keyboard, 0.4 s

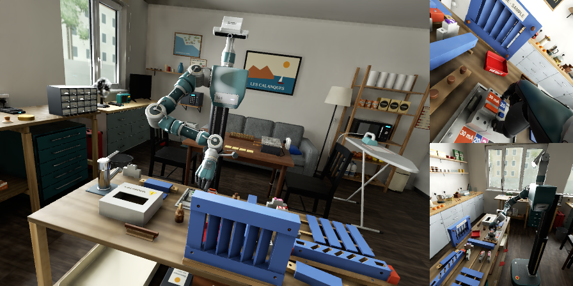R 29 480 816, -2 100 1, -22 0 -97, 26, tips 14 18 124, 15 73 125, 6 45 63, -10 43 56, -22 42 51. Base. Camera 546, 4 29 96, 99 -14 0

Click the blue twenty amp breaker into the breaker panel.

> z7 thumb -2 -23 3 index -3 21 4
